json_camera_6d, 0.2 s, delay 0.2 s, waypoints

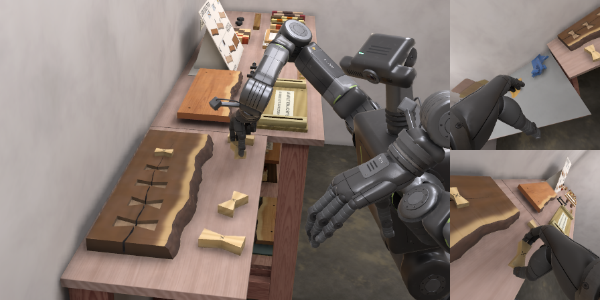R 38 -13 1573, -3 89 46, -19 -46 87, 57, tips 15 10 125, 23 82 125, 6 82 125, -10 41 59, -21 40 54. L 192 123 844, -3 89 46, 100 1 6, 96, tips 15 12 123, 21 -106 124, 4 -106 125, -13 -107 122, -28 -104 102. Base. Camera 779, 3 -89 -46
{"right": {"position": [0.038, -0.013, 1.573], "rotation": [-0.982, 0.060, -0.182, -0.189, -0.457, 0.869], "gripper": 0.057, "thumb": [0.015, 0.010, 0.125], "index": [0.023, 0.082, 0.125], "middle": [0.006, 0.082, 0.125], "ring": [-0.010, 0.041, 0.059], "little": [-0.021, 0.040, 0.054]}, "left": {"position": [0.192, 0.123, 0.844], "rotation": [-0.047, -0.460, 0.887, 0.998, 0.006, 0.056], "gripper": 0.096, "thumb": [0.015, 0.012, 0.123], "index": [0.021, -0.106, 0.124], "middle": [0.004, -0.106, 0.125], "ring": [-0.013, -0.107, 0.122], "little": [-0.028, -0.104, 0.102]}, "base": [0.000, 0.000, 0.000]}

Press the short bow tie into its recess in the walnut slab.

{"right": {"position": [-0.019, -0.015, 1.551], "rotation": [-0.875, 0.201, -0.440, -0.483, -0.415, 0.771], "gripper": 0.043, "thumb": [0.018, 0.056, 0.111], "index": [0.022, 0.058, 0.121], "middle": [0.005, 0.058, 0.118], "ring": [-0.010, 0.042, 0.056], "little": [-0.021, 0.041, 0.051]}, "left": {"position": [0.191, 0.123, 0.844], "rotation": [-0.047, -0.459, 0.887, 0.998, 0.006, 0.056], "gripper": 0.096, "thumb": [0.015, 0.012, 0.123], "index": [0.021, -0.106, 0.124], "middle": [0.004, -0.106, 0.125], "ring": [-0.013, -0.107, 0.122], "little": [-0.028, -0.104, 0.102]}, "base": [0.000, 0.000, 0.000]}
